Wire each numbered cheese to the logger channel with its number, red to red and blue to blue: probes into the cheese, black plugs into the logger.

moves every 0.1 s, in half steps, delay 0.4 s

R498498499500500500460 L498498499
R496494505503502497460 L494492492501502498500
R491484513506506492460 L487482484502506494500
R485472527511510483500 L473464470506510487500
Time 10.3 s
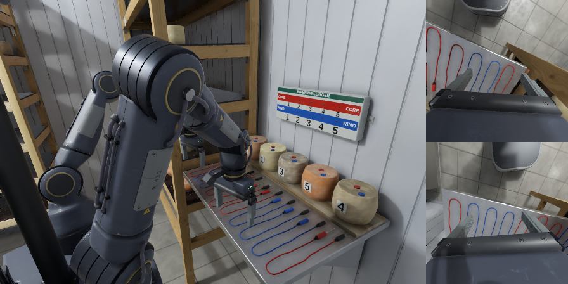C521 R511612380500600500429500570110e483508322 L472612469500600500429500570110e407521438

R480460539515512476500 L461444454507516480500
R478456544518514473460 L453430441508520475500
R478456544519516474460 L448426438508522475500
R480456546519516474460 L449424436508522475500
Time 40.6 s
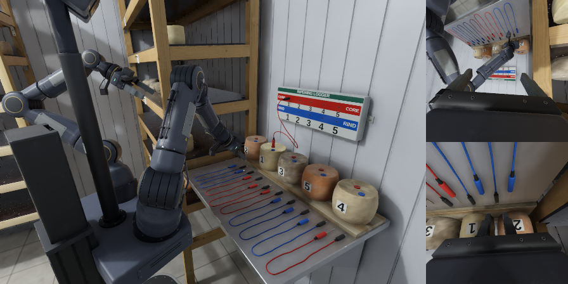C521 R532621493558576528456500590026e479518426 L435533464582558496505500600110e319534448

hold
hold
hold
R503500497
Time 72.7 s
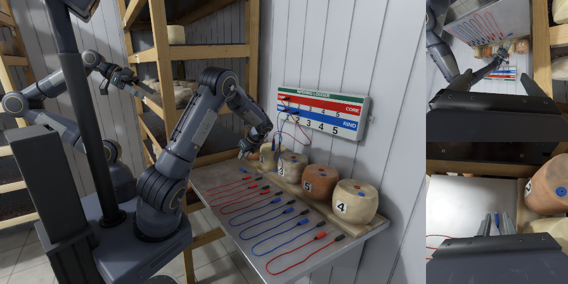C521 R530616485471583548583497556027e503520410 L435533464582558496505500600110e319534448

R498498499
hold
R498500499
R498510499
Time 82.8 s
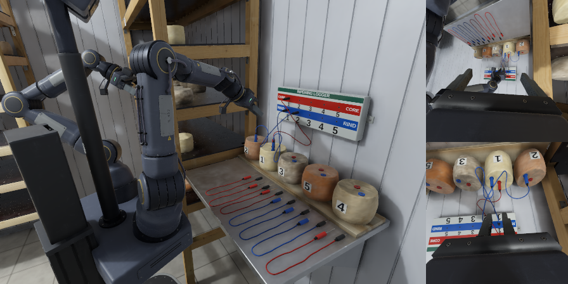C521 R547558472566568532456501590022e464503391 L435533463582557496505500600110e319534449

R556512524
R553514524
R555516525
R553516524
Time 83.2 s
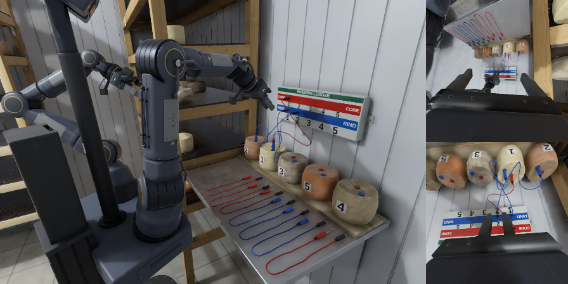C521 R556551463563571531456500590022e471503384 L435533463582557496505500600110e319534448

R544512519
R532508514
R515504507
R504500501
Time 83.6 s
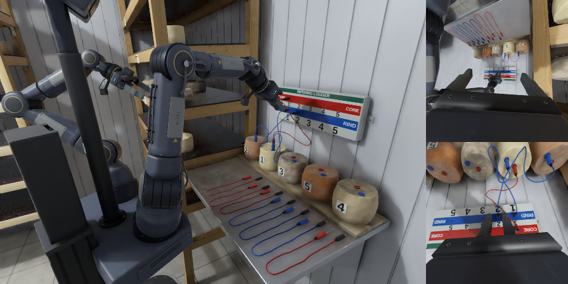C521 R568554468563571531456500590022e475505396 L435533464582557496505500600110e319534448

hold
hold
hold
hold
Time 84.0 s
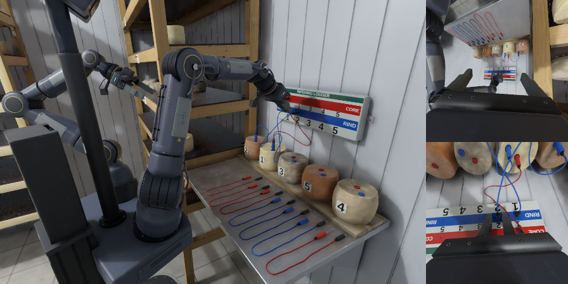C521 R575557472563571531456500590022e480507402 L435533464582558496505500600110e319534448

R506506500
R513514503
R519520508
R521520510
R519520508
R516518506
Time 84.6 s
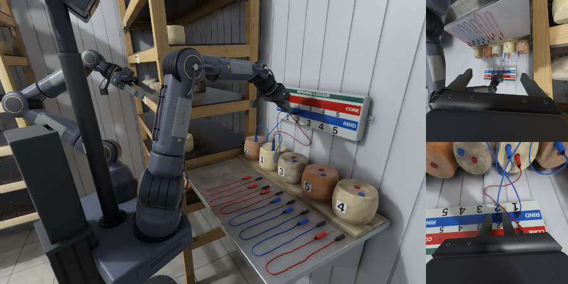C521 R576558472564571531456500590022e480507402 L435533464582558496505500600110e319534448

R509510502
hold
hold
R498498499500500500478
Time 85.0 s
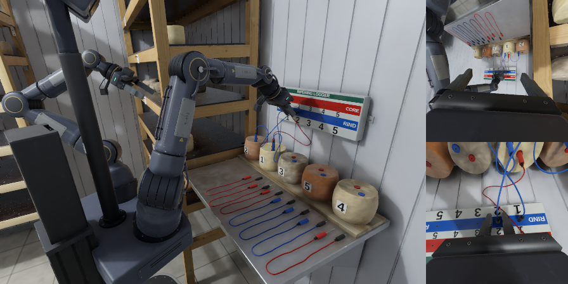C521 R580562474563571531456500590022e483509406 L435533464582558496505500600110e319534448

hold
hold
R500498497
hold
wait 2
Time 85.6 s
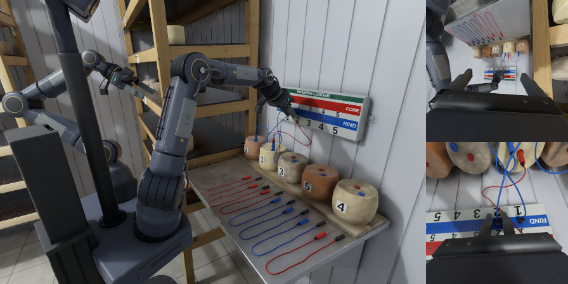C521 R581563475563571531456500590022e484510407 L435533464582558496505500600110e319534448

hold
R509496502503500497500
R519494508504500495500
R529494512502500494500
R535492514504500493500
R537492515
R535492514
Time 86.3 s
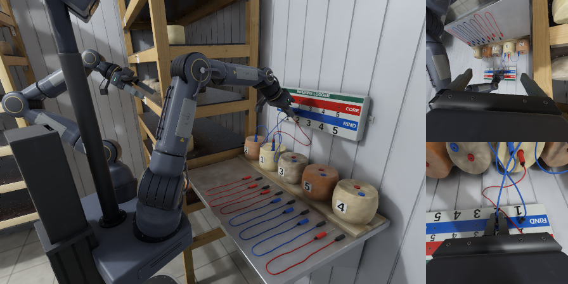C521 R581563475563571531456500590006e484510407 L435533464582557496505500600110e319534448

R525494508504500493500
R513496503502500494500
R504498498503500497500
R495500496501500498500
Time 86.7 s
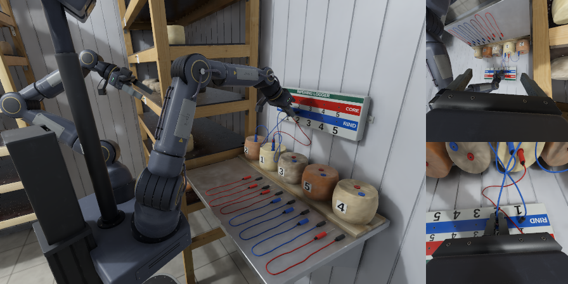C521 R581563475563571531456500590006e486511409 L433532463582557496505500600110e319534448

R495500496
hold
hold
R495498496500500500512
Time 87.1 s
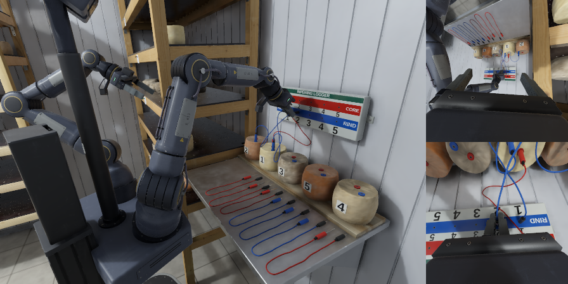C521 R582563475563571531456500590006e485510408 L435533464582558496505500600110e320534449

hold
hold
hold
hold
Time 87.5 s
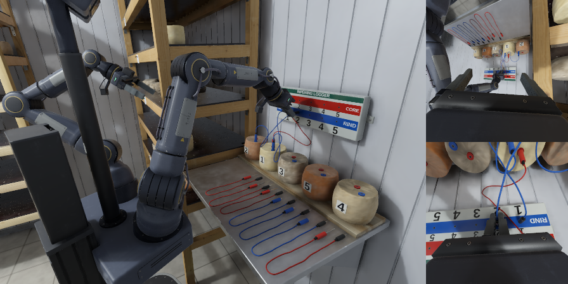C521 R582563475564570531456500590006e484510407 L435533464582558496505500600110e320534449

hold
hold
hold
R490488494
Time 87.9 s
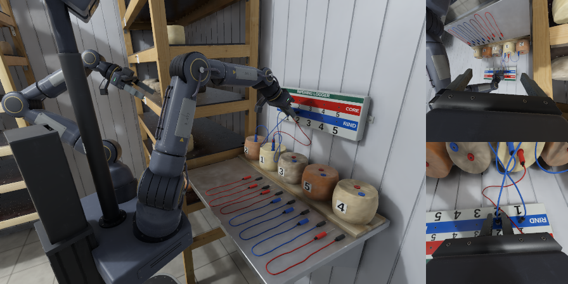C521 R581563474564570531456500590018e484510407 L435533464582558496505500600110e319534448

R475474486500500500508
R445466472500500503500
R422468462499500504500
R401482456499500504500
R397502455498500506500
R399528459496500507500e459486428
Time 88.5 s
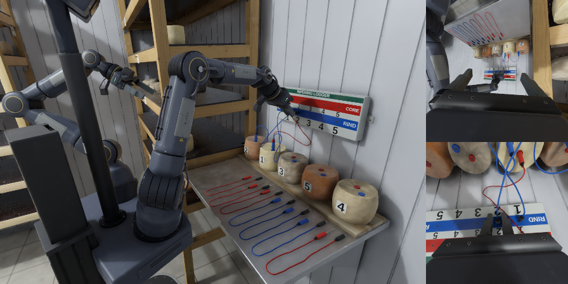C521 R579561473564570531456500590018e482509405 L435533464582558496505500600110e319534448

R410550463496500507500
R437578478496500507500
R465600492496500507500
R486612501495502506500
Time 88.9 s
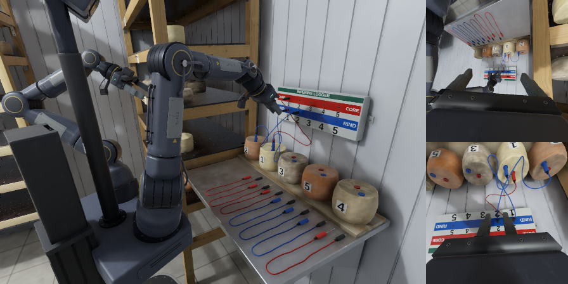C521 R560557465562573531456499590026e473503389 L435533464582558496505500600110e319534449

R495614506495500506500
R499616507496500507500
R502616507498500506500
R502614507498500506500
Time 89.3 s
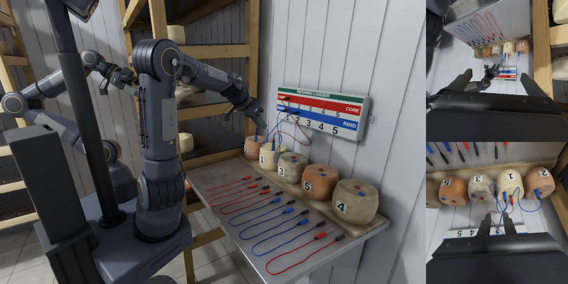C521 R547572460558576529456499590026e468502385 L435533463582558496505500600110e319534449

R499610507498498506500
R500596506498498506500
R500582503499500504500
R499562502500500503500
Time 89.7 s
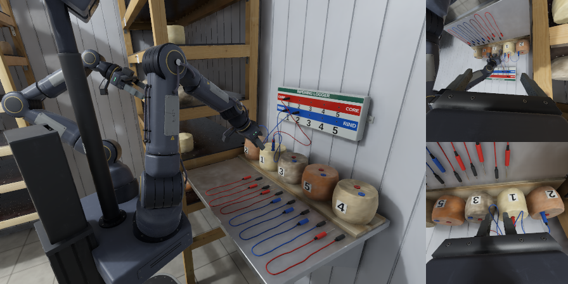C521 R546596462555579526456500590026e469505401 L435533464582558496505500600110e319534448

R498544499
R498522499
R500508497
hold
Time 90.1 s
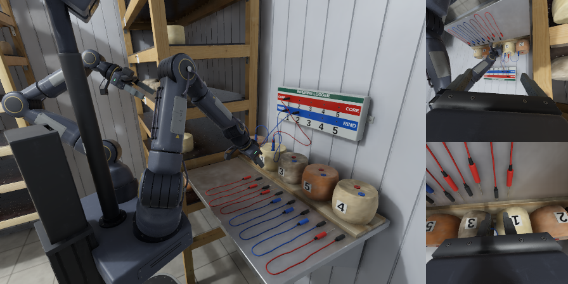C521 R547617464552582525456500590026e474511417 L435533464582558496505500600110e319534448

hold
R498510499
R498522499
R498532499
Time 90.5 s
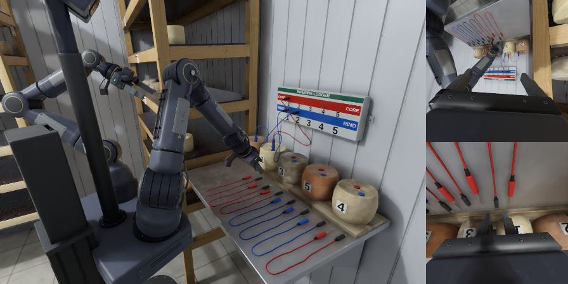C521 R547623464552582525456500590026e475514422 L435533464582558496505500600110e319534448

R498534499501500498500
R500534497
R500528497
R498516499
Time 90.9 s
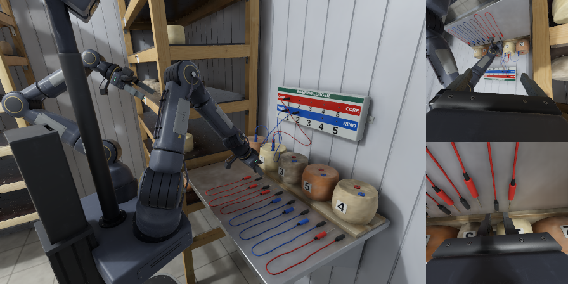C521 R546626464552582525456500590026e475515424 L435533464582558496505500600110e319534448

hold
hold
R498500499500500500474
hold
